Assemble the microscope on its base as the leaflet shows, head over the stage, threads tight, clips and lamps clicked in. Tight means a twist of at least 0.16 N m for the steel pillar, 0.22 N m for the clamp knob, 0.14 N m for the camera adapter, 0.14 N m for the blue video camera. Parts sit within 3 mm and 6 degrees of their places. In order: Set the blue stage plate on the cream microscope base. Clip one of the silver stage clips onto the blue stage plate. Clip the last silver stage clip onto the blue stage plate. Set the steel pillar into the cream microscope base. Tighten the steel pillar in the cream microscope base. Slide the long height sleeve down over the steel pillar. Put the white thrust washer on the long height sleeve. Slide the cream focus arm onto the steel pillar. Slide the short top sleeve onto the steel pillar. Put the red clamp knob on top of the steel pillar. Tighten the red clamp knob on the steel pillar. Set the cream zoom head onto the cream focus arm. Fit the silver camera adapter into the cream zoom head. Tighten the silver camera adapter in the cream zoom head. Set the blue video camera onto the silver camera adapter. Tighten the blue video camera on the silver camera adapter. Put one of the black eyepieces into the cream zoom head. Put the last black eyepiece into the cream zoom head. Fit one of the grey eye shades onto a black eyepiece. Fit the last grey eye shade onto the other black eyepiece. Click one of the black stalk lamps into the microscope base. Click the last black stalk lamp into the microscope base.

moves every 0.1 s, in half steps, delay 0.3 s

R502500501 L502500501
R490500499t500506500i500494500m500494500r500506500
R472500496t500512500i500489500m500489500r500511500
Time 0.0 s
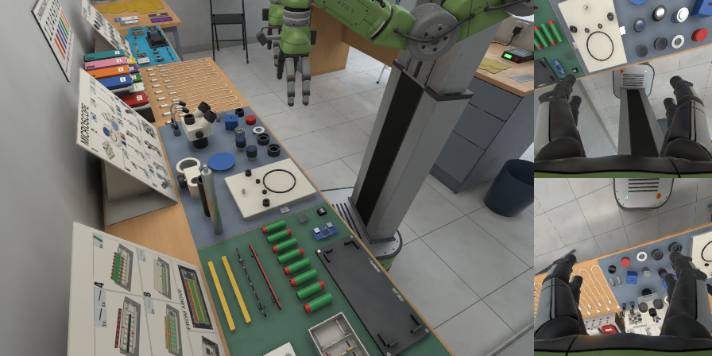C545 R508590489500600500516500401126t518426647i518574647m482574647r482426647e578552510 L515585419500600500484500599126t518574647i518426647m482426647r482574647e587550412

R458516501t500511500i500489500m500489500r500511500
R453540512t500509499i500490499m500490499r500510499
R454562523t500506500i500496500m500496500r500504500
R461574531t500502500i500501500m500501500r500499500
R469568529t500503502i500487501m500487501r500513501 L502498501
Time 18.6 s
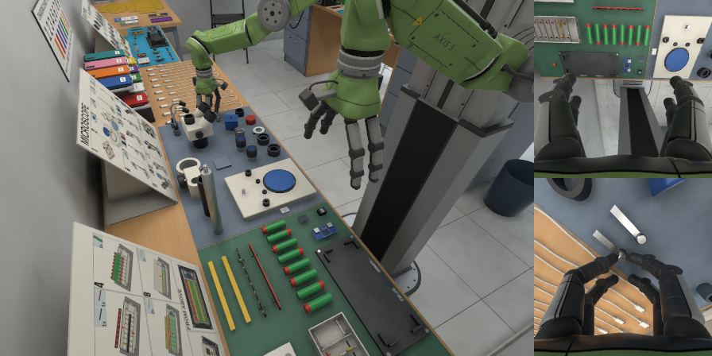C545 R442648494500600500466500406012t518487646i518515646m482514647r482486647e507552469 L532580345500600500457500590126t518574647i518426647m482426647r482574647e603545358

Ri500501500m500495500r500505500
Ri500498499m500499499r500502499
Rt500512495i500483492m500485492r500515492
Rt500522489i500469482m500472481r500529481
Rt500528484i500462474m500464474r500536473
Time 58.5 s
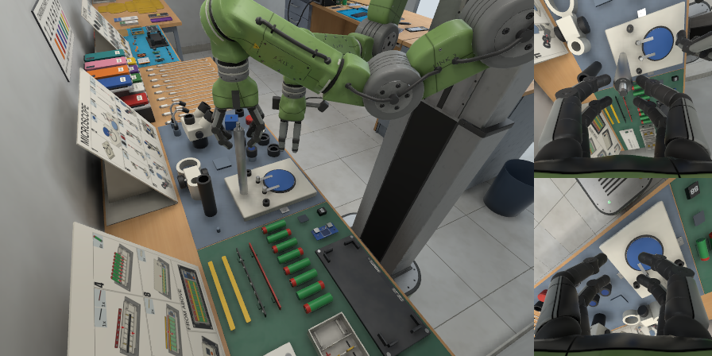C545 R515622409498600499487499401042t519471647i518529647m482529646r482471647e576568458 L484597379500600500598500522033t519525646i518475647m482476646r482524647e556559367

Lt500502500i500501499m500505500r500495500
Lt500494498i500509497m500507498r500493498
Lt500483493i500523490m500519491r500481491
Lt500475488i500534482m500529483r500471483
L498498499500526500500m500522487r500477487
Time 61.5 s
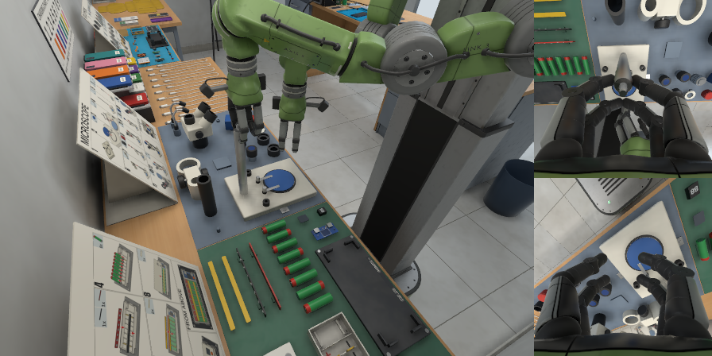C545 R516622409498600499487499401042t519471647i518529647m482529646r482471647e576568458 L487598385500600500473500596019t519517646i518482647m482494642r482506642e561547368

L495500485500594500500t500501500i500499500m500499500
L498500492500546500500t500501500i500498500m500498500r500502500
L501500498t500501500i500498500m500498500r500502500
Lt500502500i500497500m500497500r500503500
Lt500506500i500495500m500489502r500511502
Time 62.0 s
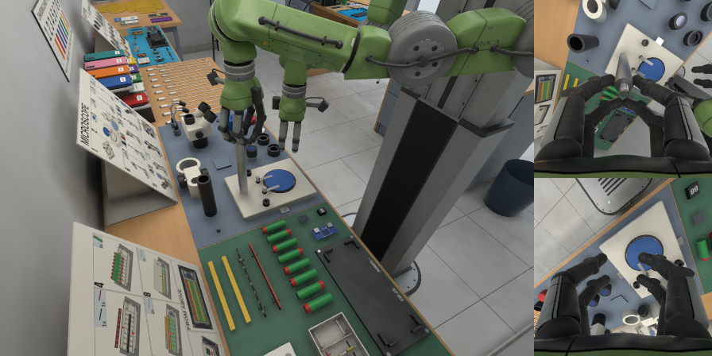C545 R515622409498600499487499401042t519471647i518529647m482529646r482471647e576569458 L486598380501600500564500577023t519520647i518481647m482493643r482507643e561543366

Lm500488503r500513503
Lt500502500m500489503r500511503
L507498504500466500500m500493502r500507502
L509498512500418500500m500496501r500504501
L508498517499388502500
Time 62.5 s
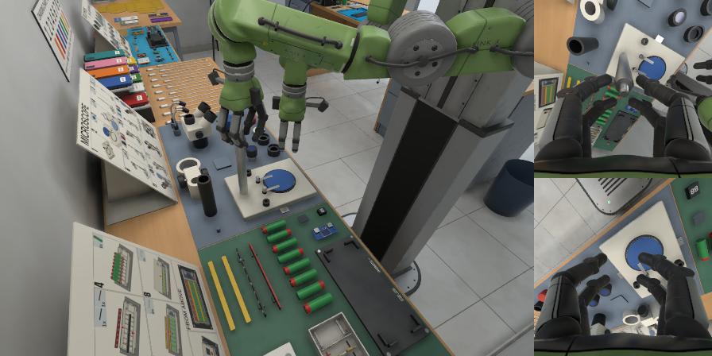C545 R515622409498600499487499401042t519471647i518529647m482529646r482471647e576568458 L486598380501600500565500576034t519526647i518476647m482482645r482518645e561543366

L506498518499380502500m500498500
L501498517500380500500r500501500
L497498517500380500500
L492498516500380500500
L490498513500380500500
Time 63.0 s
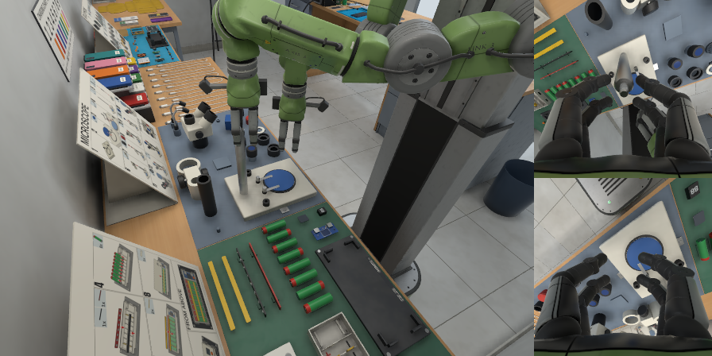C545 R515622409498600499487499401042t519471647i518529647m482529646r482471647e576568458 L487598384500600500488500599033t519525647i518475647m482476646r482524647e562546368

L487498511499380502500
L486498508499382502500
L486498503500380500500
L485498498500378500500
L485498493499380502500
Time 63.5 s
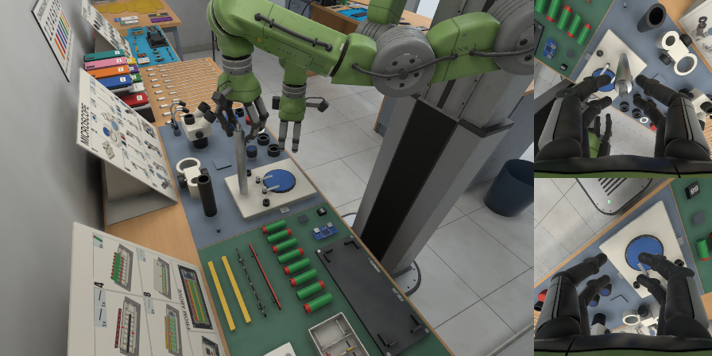C545 R515622409498600499487499401042t519471647i518529647m482529646r482471647e576568458 L484598388500600500406501534033t519525647i518475647m482475646r482524647e558549370

L486498492499380502500
L488498488500380500500
L492498483502382501500
L495500481499380502500
L500498481499380502500
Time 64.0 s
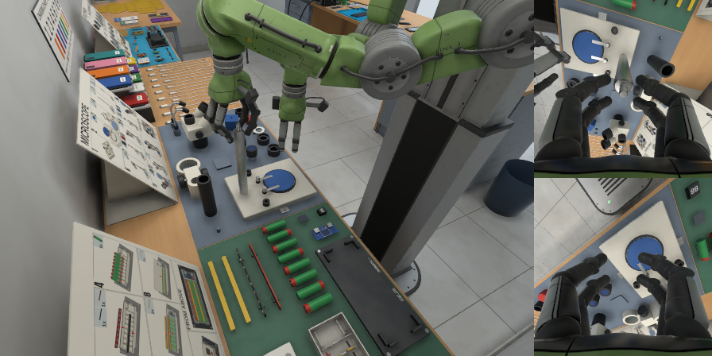C545 R515622409498600499487499401042t519471647i518529647m482529646r482471647e576568458 L480598387500600500428500431033t519525647i518475647m482475646r482524647e554551370

L504498482500380500500
L506498483500380500500
L510498483500380500500
L514500485500382500500
L517500487500380500500
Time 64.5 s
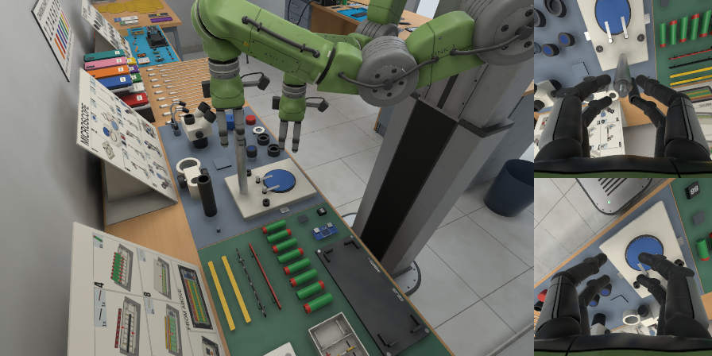C545 R515622409498600499487499401042t519471647i518529647m482529646r482471647e576568458 L479598382500600500529500404033t519525647i518475647m482475646r482524647e552553368

L520498491499380502500
L522498495500380500500
L522498499500382500500t500498500i500502500r500499500
L513498501500414500500t500494500i500506500m500506500r500495500
L508500502500462500500m500510500
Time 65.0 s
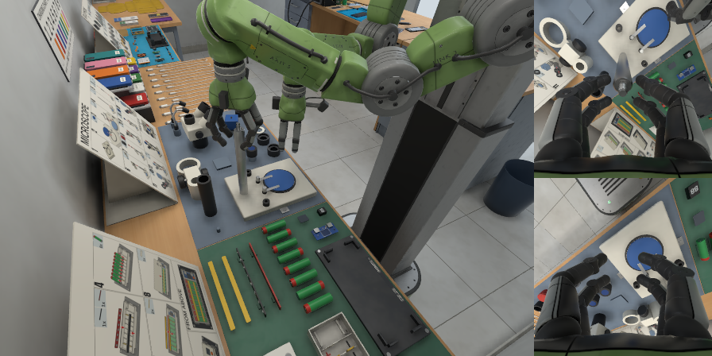C545 R515622409499600499487499401042t519471647i518529647m482529646r482471647e576568458 L482598379500600500598500483033t519525647i518475647m482475646r482524647e555557367

Lt500494500i500506500m500506500r500495500
Lt500495500i500506500m500504500r500495500
Lt500499499i500501499m500503500r500495500
Lt500492496i500512495m500510496r500490496
Lt500482492i500526488m500522490r500479490
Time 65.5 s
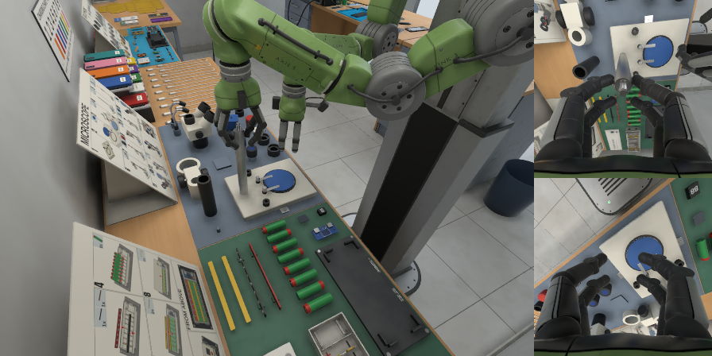C545 R515622409498600499487499401042t519471647i518529647m482529646r482471647e576568458 L484597379500600500595500532022t519519647i518480647m482483646r482519647e557559367

Re500492500 L501498498500502500500t500477489i500533483m500528485r500473485e500502500
L497498498500536500500t500478490i500531484m500519490r500482490
L489498498500582500500t500479491i500530486m500516492r500484492
L486500501500612500500t499480492i500528487m500514493r500485493
L484500504500620500500t499481492m500513493r500487493
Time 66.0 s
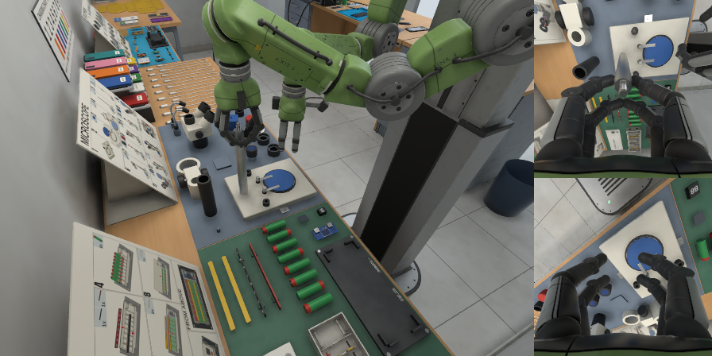C545 R515622409498600499487499401042t519471647i518529647m482529646r482471647e576568458 L484598379500600500596500529018t519517646i518483646m482496642r482506642e556559367

L486500508500620500500t500482493i500526489m500512494r500488494
L489500510500620500500t500483493i500525489m500511495r500489495
L492502514500620500500i500524490m500510495r500490495
L495502516502620501500t500484494i500523491m500509496r500491496
L499502518502622501500t500485494i500522491r500492496
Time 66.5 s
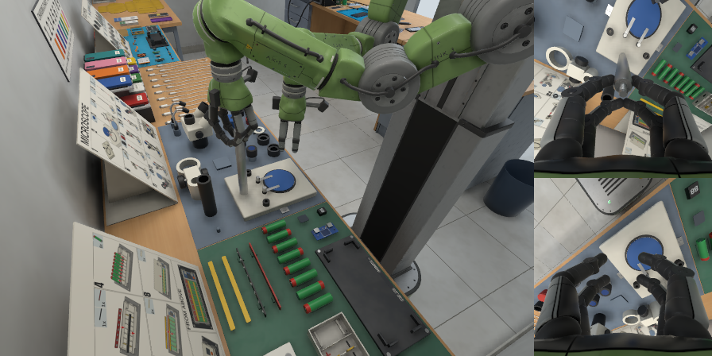C545 R515622409498600499487499401042t519471647i518529647m482529646r482471647e576567458 L480598380500600499574499433018t519517646i518482646m482495642r482506642e553556367

L503502518500622500500m500508496
L508502517500620500500t500486495i500521492r500493497
L511502516500620500500m500507497
L515502514500620500500i500520492
L520502510500620500500t500487495m500506497r500494497
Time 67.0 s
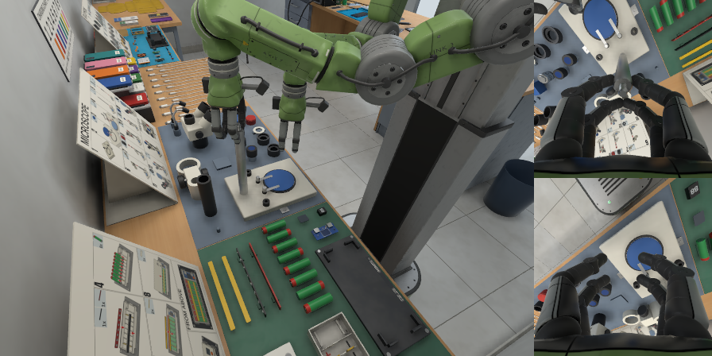C545 R515622409498600499487499401042t519471647i518529647m482529646r482471647e576567458 L478598385500600500473500404019t519517646i518482646m482495642r482506642e552553369

L522500506502620501500i500519493
L522502502501620498500m500505497
L522502499500620500500r500495498
L522502495500620500500
L522500490501620498500m500506497r500494497
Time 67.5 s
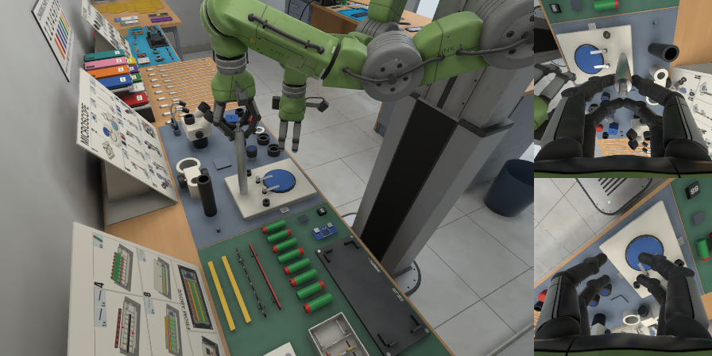C545 R515622409499600499487499401042t519471647i518529647m482529646r482471647e576567458 L482598388500600500402500480019t519517647i518482646m482495642r482507643e555552370

L520500486501620498500
L515502483500620500500
L511500481500620500500
L508500479500620500500
L504500479501620498500t500488496i500517494m500506498r500495498
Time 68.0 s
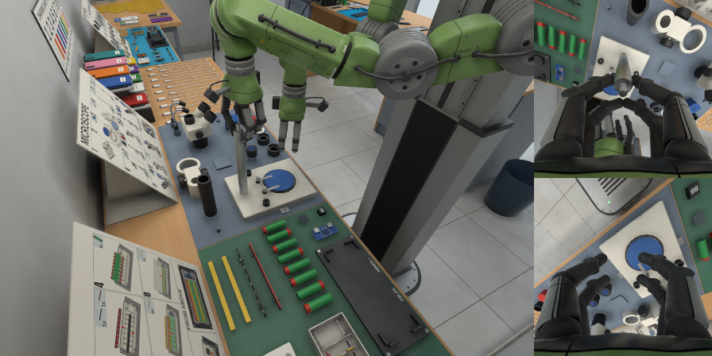C545 R515622409499600499487499401042t519471647i518529647m482529646r482471647e576567458 L486598386500600500438500579019t519517647i518482647m482495642r482507642e559550369

L499500478500620500500t500494498i500508497m500503499r500498499
L495500481500618500500t500500499i500499500m500499500r500501500
L496500488500586500500t500501500
L499500495500538500500t500501500i500498500m500498500r500501500
Lt500502500i500498500m500498500r500502500
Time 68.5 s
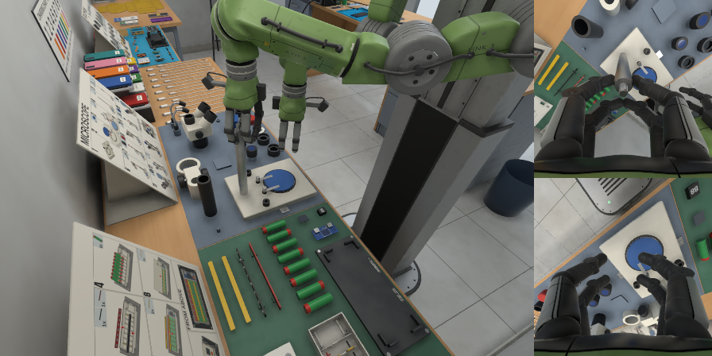C545 R515622409498600499487499401042t519471647i518529647m482529646r482471647e576567458 L487598381500600500543500591020t519518647i518482647m482494643r482507643e562546367

Lt500503500i500496500m500496500r500504500
Lt500506500i500495500m500488502r500511502
L503498499500500500500t499504500i500497500m500487503r500512503
L503498499500496500500m500489503r500511503
L506498506500456500500m500493502
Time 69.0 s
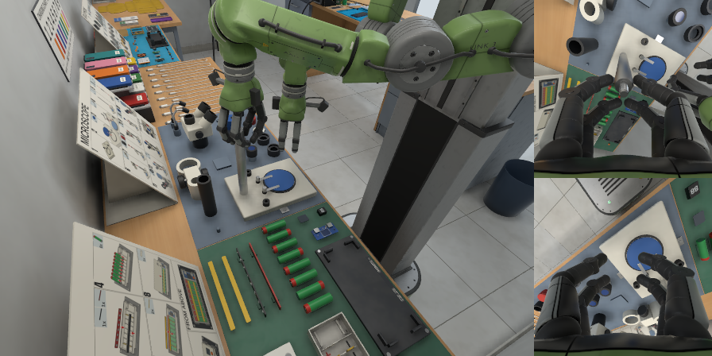C545 R515622409498600499487499401042t519471647i518529647m482529646r482471647e576567458 L486598380500600500565500576028t519522647i518478647m482490643r482511643e561545366

L509498512500410500500
L508498517500386500500r500502501
L506498518499380502500
L500498519499380502500m500499500r500501500
L497498517500380500500
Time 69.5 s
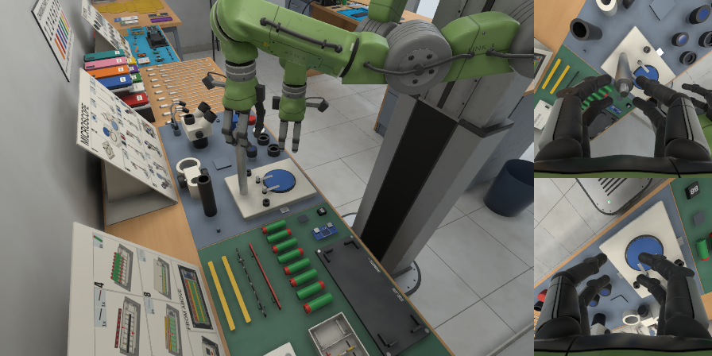C545 R515622409498600499487499401042t519471647i518529647m482529646r482471647e576567458 L487598382501600500528500596033t518525647i518476647m482477646r482523646e562546367

L493498515500380500500
L490500513500380500500
Re500502500 L487498511500380500500e484498507
L484498507500380500500
L485498502500380500500
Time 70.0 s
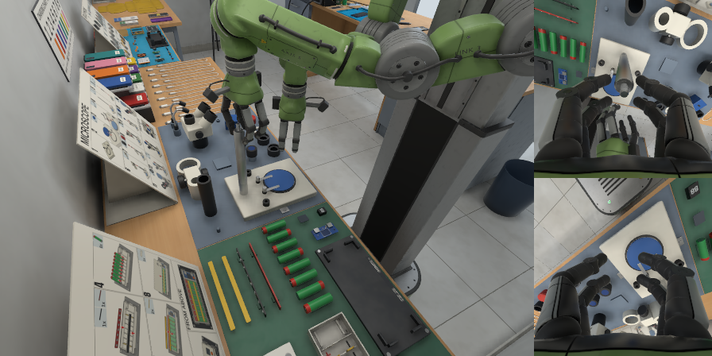C545 R515622409498600499487499401042t519471647i518529647m482529646r482471647e576567458 L486598387500600500427500568033t518525647i518476647m482476646r482524646e560550369

L485498498499380502500
L485498493499380502500
L487498490499380502500
L489498487500380500500
L493500484500380500500
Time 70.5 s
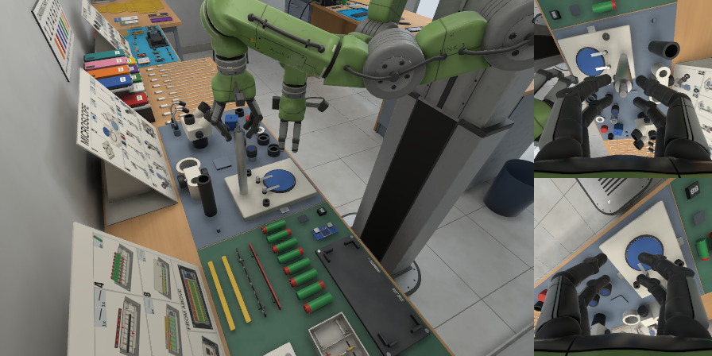C545 R515622409498600499487499401042t519471647i518529647m482529646r482471647e576568458 L481598388500600500406500465033t518525647i518476647m482476646r482524646e555550370

L497498482499380502500
L500498481499380502500
L504498482502380501500
L507498481500380500500
L511500481500380500500
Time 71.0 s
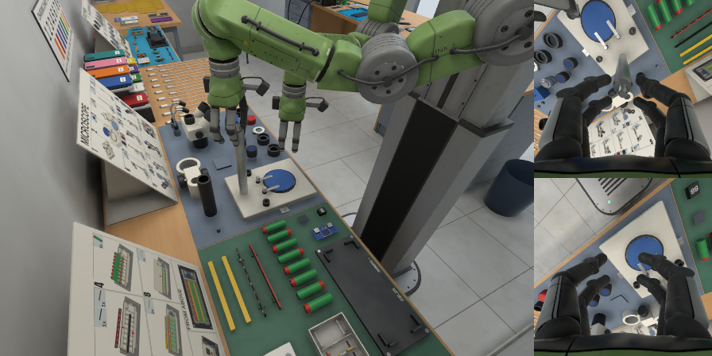C545 R515622409498600499487499401042t519471647i518529647m482529646r482471647e576568458 L478598384500600499489499401033t518525647i518476647m482476646r482524646e552552369

L514500485500380500500
L518500490500380500500
L519498493500380500500
L521498496500380500500
L522498499498386499500t500497500i500503500m500502500r500498500
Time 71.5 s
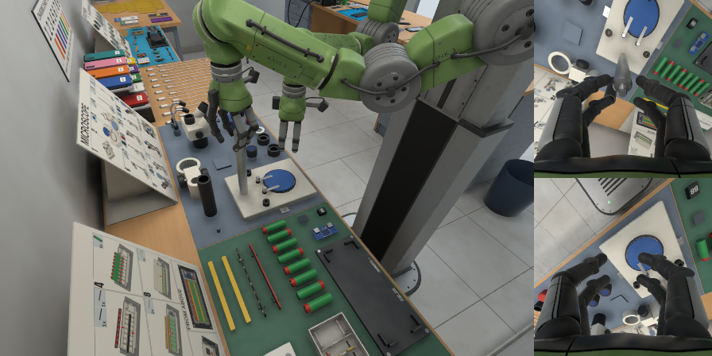C545 R515622409498600499487499401042t519471647i518529647m482529646r482471647e576568458 L480598379500600500584500446033t518525647i518476647m482476646r482524646e553556367

L513498501498426499500t500495500i500506500m500507500r500492500
L506498501500470500500t500495500m500509500r500495500
Lt500495500i500506500m500504500r500495500
L503500499t500495500i500501500m500504500r500495500
Lt500496499i500507498m500505499r500495499
